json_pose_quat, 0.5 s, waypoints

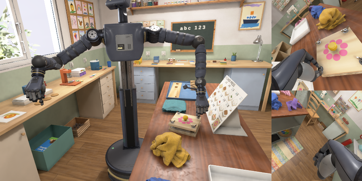R 578 -445 294, 0 -1 -100, 100 0 0, 0, tips 21 44 80, 17 48 125, 6 43 74, -10 40 66, -22 39 60. L 430 460 73, 0 0 -100, -97 24 0, 1, tips 20 -36 124, 16 -59 126, 7 -44 65, -10 -42 59, -21 -41 53. Base. Camera 1413 5 629, -94 4 -34, 6 100 -5
{"right": {"position": [0.578, -0.445, 0.294], "rotation": [0.002, 0.707, 0.707, -0.002], "gripper": 0.000, "thumb": [0.021, 0.044, 0.080], "index": [0.017, 0.048, 0.125], "middle": [0.006, 0.043, 0.074], "ring": [-0.010, 0.040, 0.066], "little": [-0.022, 0.039, 0.060]}, "left": {"position": [0.430, 0.460, 0.073], "rotation": [0.001, -0.618, 0.786, -0.001], "gripper": 0.001, "thumb": [0.020, -0.036, 0.124], "index": [0.016, -0.059, 0.126], "middle": [0.007, -0.044, 0.065], "ring": [-0.010, -0.042, 0.059], "little": [-0.021, -0.041, 0.053]}, "base": [0.000, 0.000, 0.000]}

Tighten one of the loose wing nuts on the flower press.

{"right": {"middle": [0.006, 0.044, 0.074], "ring": [-0.010, 0.040, 0.067]}, "left": {"position": [0.429, 0.459, 0.073], "rotation": [-0.002, -0.764, 0.645, 0.000], "gripper": 0.010, "thumb": [0.014, -0.029, 0.124], "index": [0.015, -0.065, 0.125], "middle": [0.006, -0.043, 0.073], "ring": [-0.010, -0.041, 0.064], "little": [-0.022, -0.039, 0.059]}}
